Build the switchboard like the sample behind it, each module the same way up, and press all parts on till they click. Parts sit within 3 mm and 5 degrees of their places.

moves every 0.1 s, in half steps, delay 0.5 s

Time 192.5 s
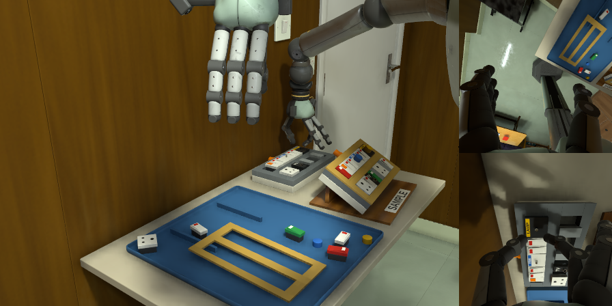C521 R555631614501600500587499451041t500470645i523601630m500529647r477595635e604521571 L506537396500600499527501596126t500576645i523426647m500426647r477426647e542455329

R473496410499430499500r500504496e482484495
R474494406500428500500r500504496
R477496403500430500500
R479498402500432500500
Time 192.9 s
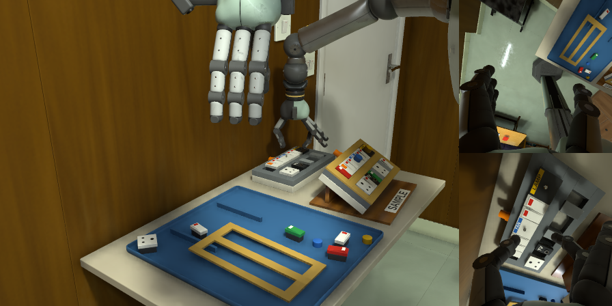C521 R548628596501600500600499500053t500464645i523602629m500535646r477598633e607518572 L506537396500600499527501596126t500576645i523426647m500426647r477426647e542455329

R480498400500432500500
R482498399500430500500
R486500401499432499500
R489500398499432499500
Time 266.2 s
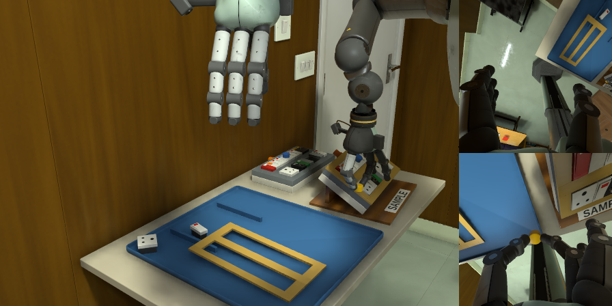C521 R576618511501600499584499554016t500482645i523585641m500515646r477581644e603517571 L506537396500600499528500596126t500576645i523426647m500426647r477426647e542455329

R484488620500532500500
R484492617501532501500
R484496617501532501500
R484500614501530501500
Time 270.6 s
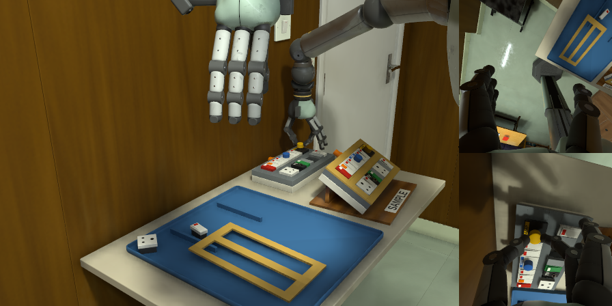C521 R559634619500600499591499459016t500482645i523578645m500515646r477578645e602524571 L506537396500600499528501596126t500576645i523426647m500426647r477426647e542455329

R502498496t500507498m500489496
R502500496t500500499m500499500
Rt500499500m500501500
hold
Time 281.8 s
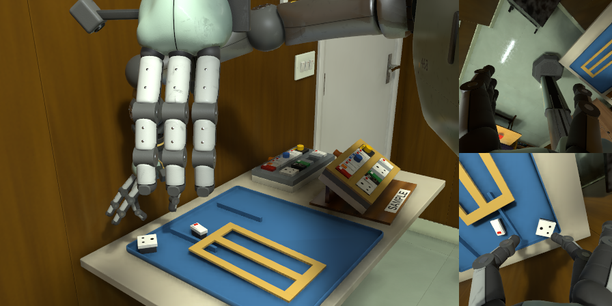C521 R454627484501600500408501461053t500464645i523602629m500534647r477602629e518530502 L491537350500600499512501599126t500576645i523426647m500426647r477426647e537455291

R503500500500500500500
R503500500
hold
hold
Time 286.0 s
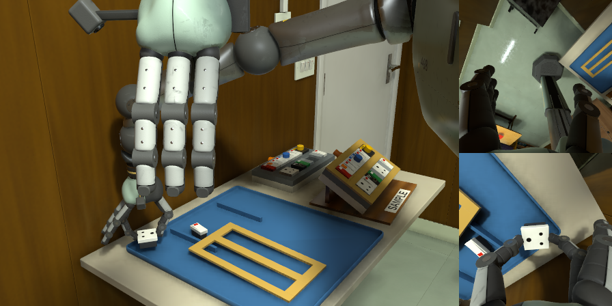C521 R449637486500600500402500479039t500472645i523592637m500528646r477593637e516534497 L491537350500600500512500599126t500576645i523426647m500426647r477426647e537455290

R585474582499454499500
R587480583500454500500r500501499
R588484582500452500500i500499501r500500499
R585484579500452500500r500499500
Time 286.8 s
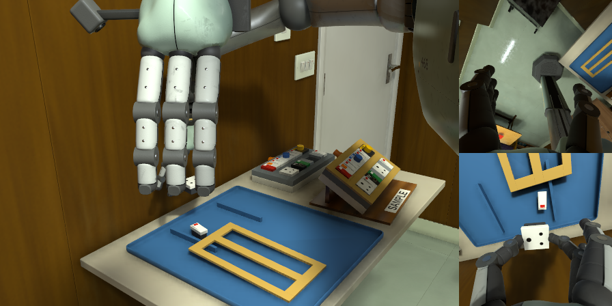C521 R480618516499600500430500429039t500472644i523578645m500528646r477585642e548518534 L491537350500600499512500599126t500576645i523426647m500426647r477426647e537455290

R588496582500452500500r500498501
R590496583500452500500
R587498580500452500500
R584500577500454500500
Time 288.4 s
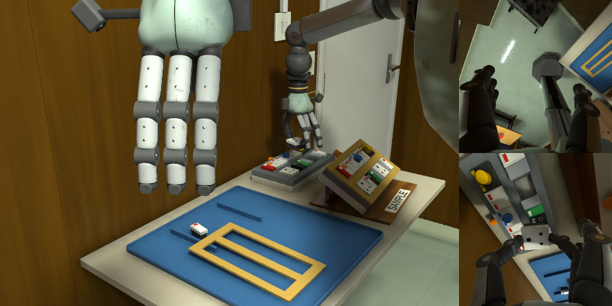C521 R554620589500600499562499422039t500472644i523578645m500528646r477578645e603516545 L491537351500600499512501599126t500576645i523426647m500426647r477426647e537455291

R500512497
hold
hold
hold
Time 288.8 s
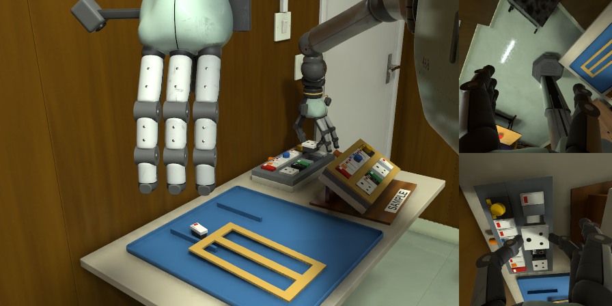C521 R565629600500600499577499436039t500472644i523578645m500528646r477578645e598518545 L491537351500600499512501599126t500576645i523426647m500426647r477426647e537455291

R500498497
hold
hold
hold
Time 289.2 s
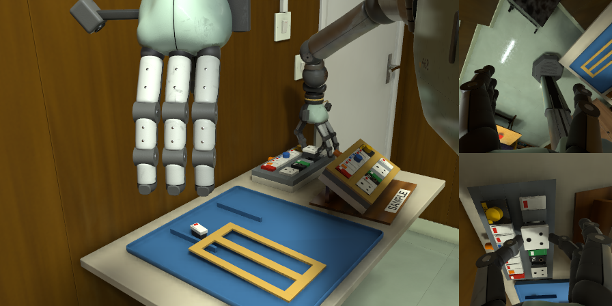C521 R565631600500600499577499437039t500472644i523578645m500528646r477578645e597518545 L491537351500600499512501599126t500576645i523426647m500426647r477426647e537455291

hold
hold
hold
R499496496
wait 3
R502502496501500499500
R499508493
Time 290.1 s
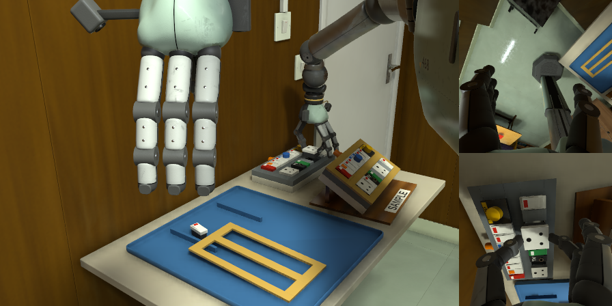C521 R565631600500600499577500437039t500472644i523578645m500528646r477578645e597518545 L491537351500600499512501599126t500576645i523426647m500426647r477426647e537455291

R497512494
R500512497
R503510497
R501510499
R501510499
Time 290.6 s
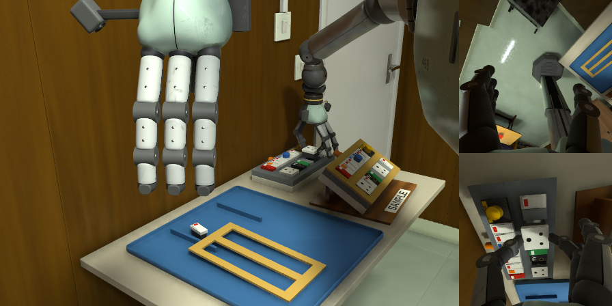C521 R564632599501600500577499437039t500472644i523578645m500528646r477578645e596518545 L491537351500600499512501599126t500576645i523426647m500426647r477426647e537455291

R500512497
R500510497
R499506496
R499504496
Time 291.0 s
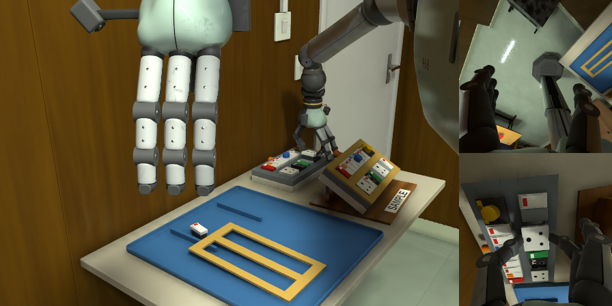C521 R564635599501600500577499437039t500472644i523578645m500528646r477578645e595519545 L491537351500600499512501599126t500576645i523426647m500426647r477426647e537455291

hold
hold
hold
hold
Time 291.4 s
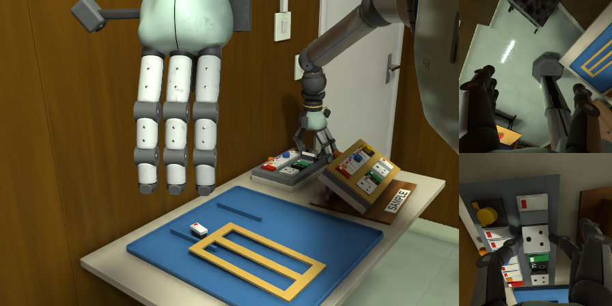C521 R564637600501600500577499437038t500472644i523578645m500528646r477578645e594520545 L491537351500600499512501599126t500576645i523426647m500426647r477426647e537455291

hold
R499492499
R499480499
R500474497
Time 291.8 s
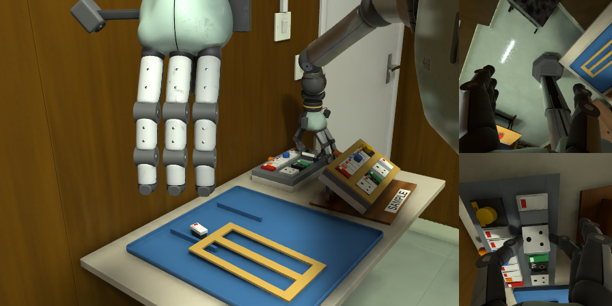C521 R564637599501600500577499437038t500472644i523578645m500528646r477578645e594520545 L491537350500600499512501599126t500576645i523426647m500426647r477426647e537455291

R500474497
R500480497
R501488499
R501492499
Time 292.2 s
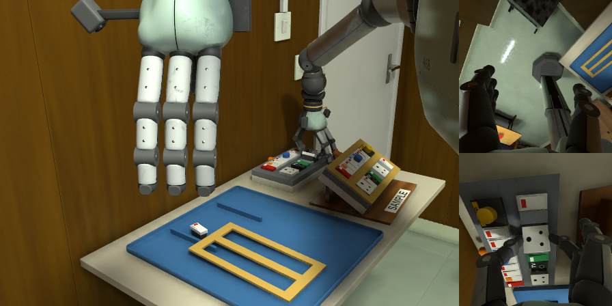C521 R564636599501600500577499437038t500472644i523578645m500528646r477578645e595519545 L491537351500600499512501599126t500576645i523426647m500426647r477426647e537455291

R501496499
hold
hold
hold
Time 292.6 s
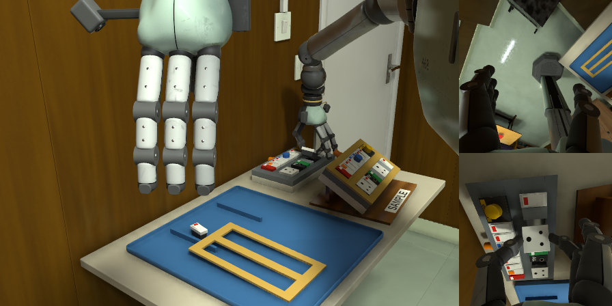C521 R564632599501600500577499437038t500472644i523578645m500528646r477578645e597518545 L491537350500600499512501599126t500576645i523426647m500426647r477426647e537455291

hold
hold
R502496496507500496500
R502496496514500489500
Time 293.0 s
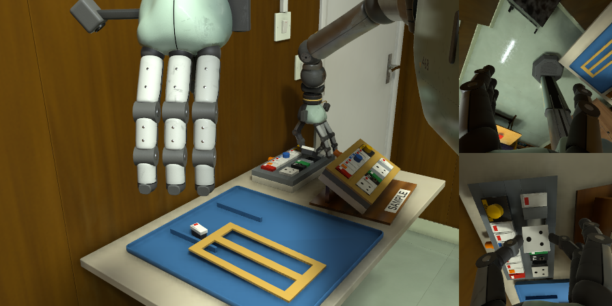C521 R564631600501600500577499437038t500472644i523578645m500528646r477578645e597518545 L491537351500600499512501599126t500576645i523426647m500426647r477426647e537455291

R502496496520502484500
R500496494523502481500
R500496494525500479500
R500498494525500479500
R502500496525500479500
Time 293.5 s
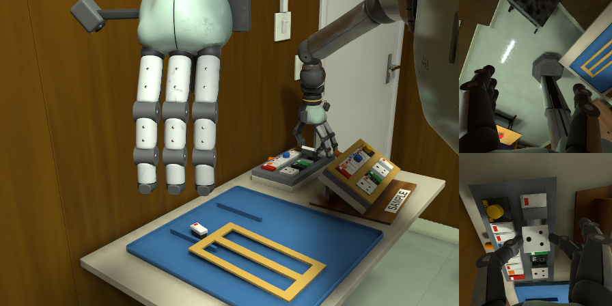C521 R564631599505600505577500437038t500472644i523578645m500528646r477578645e598518545 L491537351500600499512501599126t500576645i523426647m500426647r477426647e537455291

R502500496523500481500
R502500496519502485500
R502500496515502486500
R502500496510500490500
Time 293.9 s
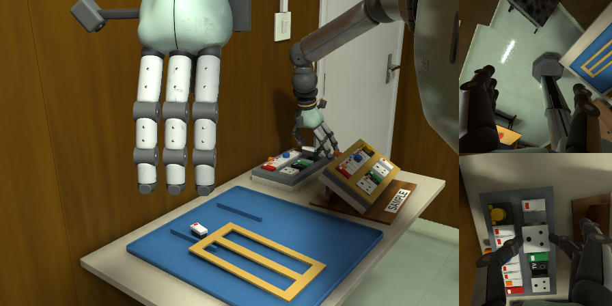C521 R564631599519595523577500436038t500472644i523578645m500528646r477578645e597518545 L491537351500600499512501599126t500576645i523426647m500426647r477426647e537455291

hold
R503498497501500499500
hold
hold
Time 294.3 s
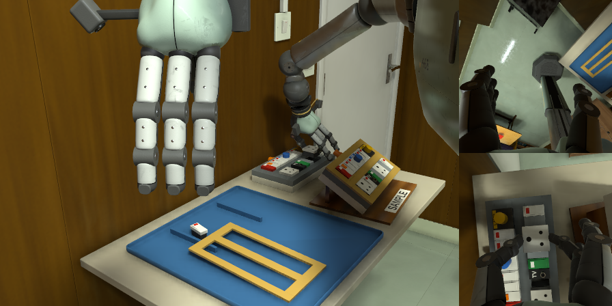C521 R564631599530588536576500435038t500472644i523578645m500528646r477578645e591520545 L491537351500600499512501599126t500576645i523426647m500426647r477426647e537455291

hold
hold
hold
Rt500518495m500469488
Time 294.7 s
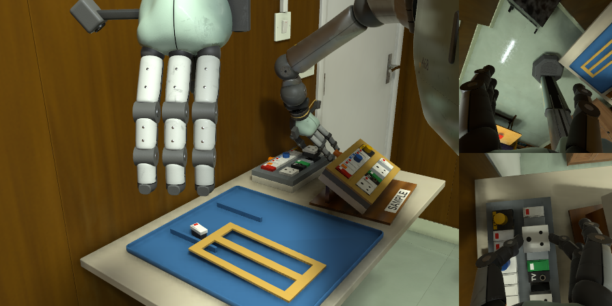C521 R564632599532587538577500436038t500472644i523578645m500528646r477578645e590520545 L491537351500600499512501599126t500576645i523426647m500426647r477426647e537455291

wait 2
R500500497
R499504499
R499504499
R500502497
R502500496499500501500
hold
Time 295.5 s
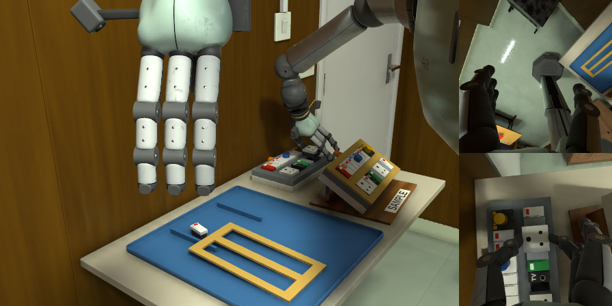C521 R564632599532587538577500436039t500471645i523578645m500527646r477578645e589520545 L491537351500600499512501599126t500576645i523426647m500426647r477426647e537455291

hold
hold
hold
R501500499
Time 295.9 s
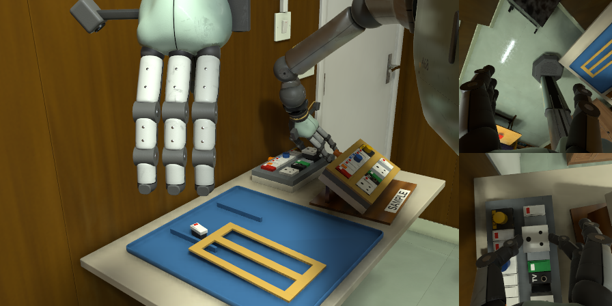C521 R564633599532587538577500436039t500471645i523578645m500527646r477578645e589521545 L491537351500600499512501599126t500576645i523426647m500426647r477426647e537455291

R503504497
R503506497
R503506497
R503506497
R501506499
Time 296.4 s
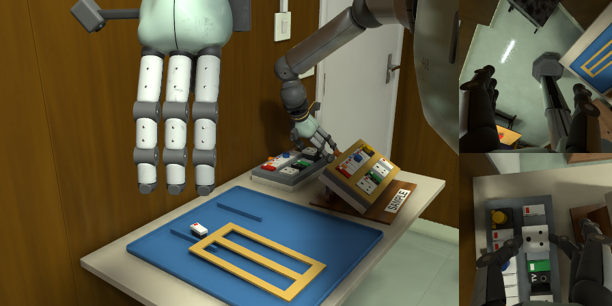C521 R564633599532587538577500436039t500471645i523578645m500527646r477578645e589521545 L491537351500600499512501599126t500576645i523426647m500426647r477426647e537455291

R501506499
R501508499
R503506497
R503502497
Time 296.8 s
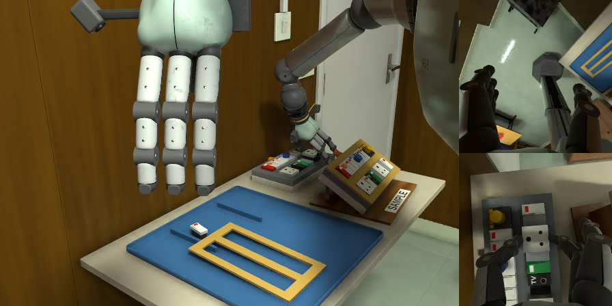C521 R564635599532587537577500436039t500471645i523578645m500527646r477578645e588521545 L491537351500600499512501599126t500576645i523426647m500426647r477426647e537455291

R503500497
hold
hold
R500498497t500514496m500477492
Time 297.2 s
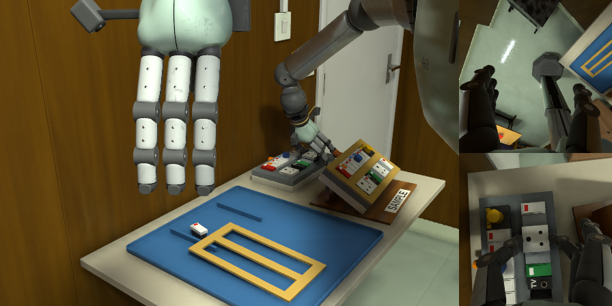C521 R564637599532587538577500436039t500471645i523578645m500527646r477578645e586522545 L491537351500600499512501599126t500576645i523426647m500426647r477426647e537455291

R500500497t500505499m500492498
Rt500499500m500500501
Rm500501500
R501496499t500499500
R501494499t500499500m500500499
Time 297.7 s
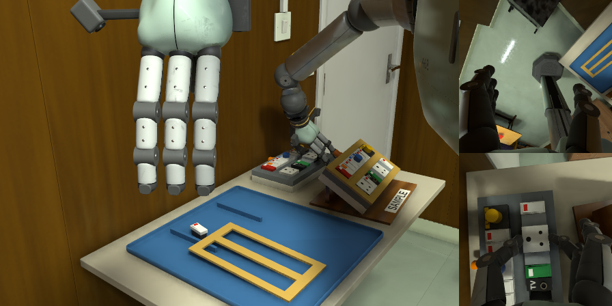C521 R564638599532587538577500436039t500471645i523578645m500528646r477578645e586522545 L491537351500600499512501599126t500576645i523426647m500426647r477426647e537455291

R501488499t500497500m500502500
R503482497t500496500m500502500
R503480497t500497500
R501482499i500512494r500512494
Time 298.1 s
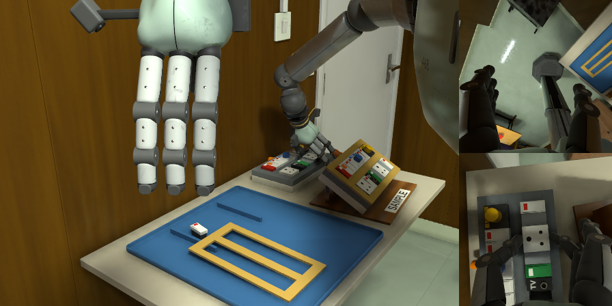C521 R564638599532587538577500436043t500470645i523578645m500530647r477578645e586522545 L491537351500600499512501599126t500576645i523426647m500426647r477426647e537455291

Ri500516491r500514492
Ri500519488r500514492
Rr500512491
Ri500509493r500511491
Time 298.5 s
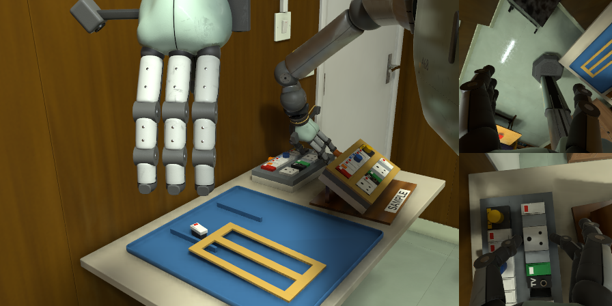C521 R564635599532587537577500436047t500467645i523578645m500532647r477578645e588521545 L491537351500600499512501599126t500576645i523426647m500426647r477426647e537455291

Rt500502500i500506495m500498500r500509492
R503496497493500507500t500505500m500495500r500506495
R504496499484500515500t500508500m500492500
R506496500480500519500t500511500m500489500
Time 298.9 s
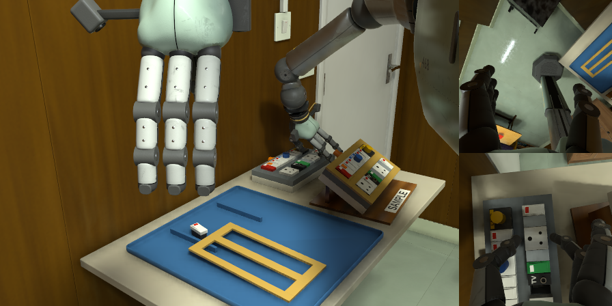C521 R564634599532587538577500436048t500466645i523597634m500532647r477593637e588521545 L491537351500600499512501599126t500576645i523426647m500426647r477426647e537455291

R504496502480500519500t500512500m500489500
R504496502478498518500t500503499m500496499r500499501
R503496500480498516500t500506498i500497502m500491497r500497503
R503498500481500518500t500502500i500500499m500498500r500501500
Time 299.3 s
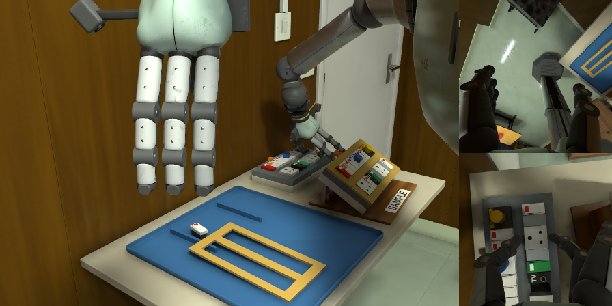C521 R564634599527591532577500436040t500470645i523603629m500528647r477602629e591520545 L491537351500600499512501599126t500576645i523426647m500426647r477426647e537455291

R506498500480500519500t500503501i500501499m500498501
R506498500478500518500t500498501m500503501r500501499
R504496502481500515500t500502500i500499501m500496499r500499501
R503496500490500510500t500501500i500500501m500500501r500501499
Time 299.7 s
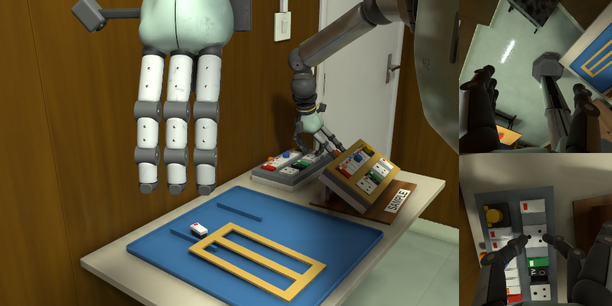C521 R564634599515597517577500436022t500478644i523602630m500518646r477602630e596518545 L491537351500600499512501599126t500576645i523426647m500426647r477426647e537455291

R501498499m500498500r500501499
R502508496t500505498i500497502m500494498r500499500
R502516496t500500501i500499500m500499500r500501499
R503520497t500500501i500502498m500502501r500503497
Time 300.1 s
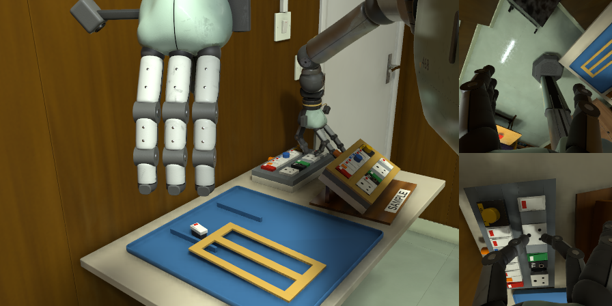C521 R565634600502600502577499436020t500480645i523603629m500517646r477601630e596519545 L491537351500600499512501599126t500576645i523426647m500426647r477426647e537455291

R503522497i500504496r500503498
R503526497m500505502r500504496
R503526497i500504496m500506502r500503497
R503526497i500504496r500502498
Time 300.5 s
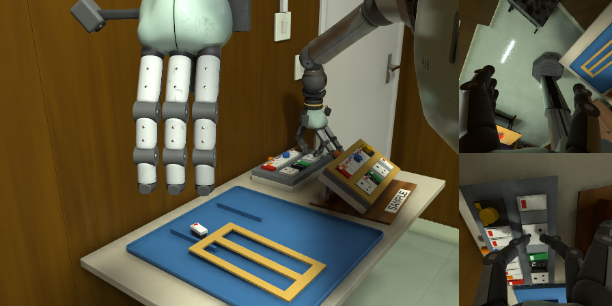C521 R565636600500600500577500436012t500483644i523598633m500513645r477599633e595520545 L491537350500600499512501599126t500576645i523426647m500426647r477426647e537455291

Rt500497502i500504496m500506503
R503526497m500504502
Rt500500501i500503497m500498500r500498502
R502522496t500502500i500504497m500496499r500496503
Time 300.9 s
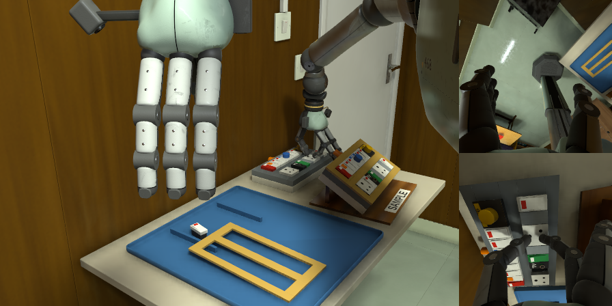C521 R565636600499600502577502436012t500484644i523598633m500513645r477602630e594520545 L491537349500600500512500599126t500576645i523426647m500426647r477426647e537455291

R492504491496502498500t500499500m500499500r500497502
R479484484496508498500t500494501m500506501r500501500
R458474470496518498500t500490502i500504496m500511502r500503497
R443474454497526500500t500491502m500510502r500503498
R427478440499534501500i500503497
R417482433497540503500i500503498
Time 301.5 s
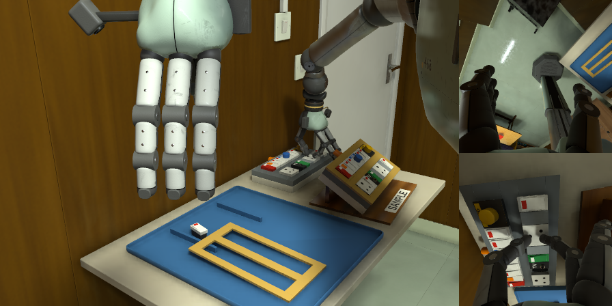C521 R564636600499600502577502436011t500484643i523598633m500513644r477600631e595520545 L491537350500600500512500599126t500576645i523426647m500426647r477426647e537455291

R414488430497542503500
R417492430497542503500m500501500
R417494427498542504500
R420494424498542504500e470500501
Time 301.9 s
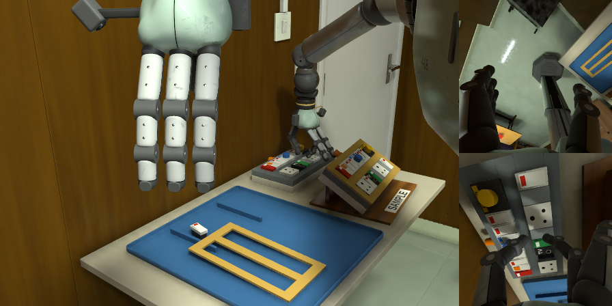C521 R554633592499600499566500425028t500477645i523600632m500522646r477603629e595518545 L491537351500600499512501599126t500576645i523426647m500426647r477426647e537455291

R419492417498542504500e462500500
R425492417498542504500e460500499
R426496413498544504500
R429498413498544504500
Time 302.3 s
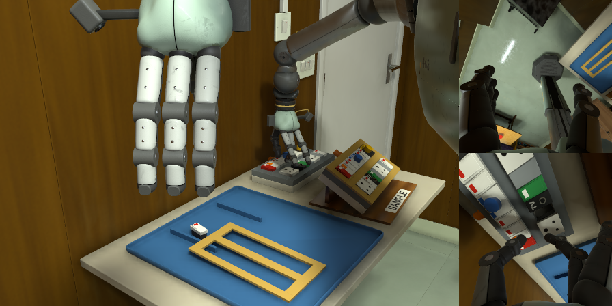C521 R534631577496600498538500408031t500475645i523602630m500523647r477603629e591519545 L491537351500600499512501599126t500576645i523426647m500426647r477426647e537455291

R433500412500542506500
R435500410501542504500
R436500406501544504500
R439500403501544504500
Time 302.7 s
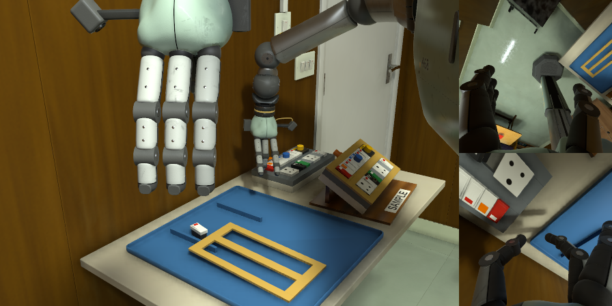C521 R517630559492600499506500400031t500475645i523602629m500524647r477603629e582519545 L491537350500600499512501599126t500576645i523426647m500426647r477426647e537455291

R439502401501544504500e426514477
R443504402501544504500e420512471
R446504399501542504500
R451508401501540504500
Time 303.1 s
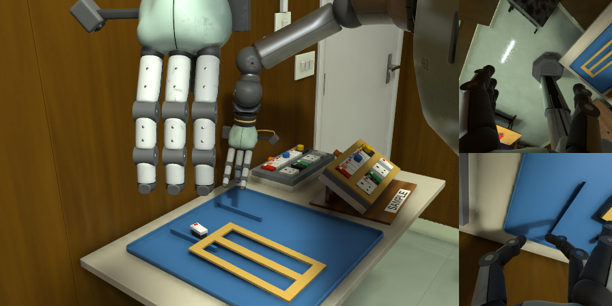C521 R501630539489599502474499403031t500475645i523602629m500524647r477603629e571521543 L491537351500600499512501599126t500576645i523426647m500426647r477426647e537455291

R459510412503536503500
R469512430503530503500
R482514454503520503500
R491516473501510501500
